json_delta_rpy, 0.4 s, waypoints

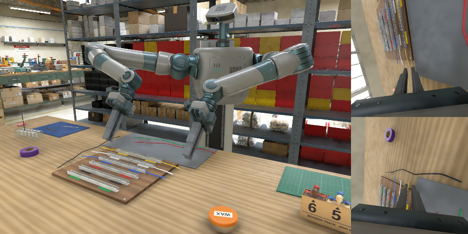R 438 -575 40, 48 -37 -80, -64 48 -60, 13. L 646 -296 40, 57 -45 -69, -54 43 -73, 13. Camera 1369 -421 350, -96 11 -25, 12 99 -1

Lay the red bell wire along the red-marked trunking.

{"right": {"position": {"x": -29.0, "y": 45.8, "z": 5.8}, "rotation": {"roll": 13.5, "pitch": 17.3, "yaw": 10.8}}, "left": {"position": {"x": -39.9, "y": 79.4, "z": 6.8}, "rotation": {"roll": 17.8, "pitch": 21.1, "yaw": 0.1}}}
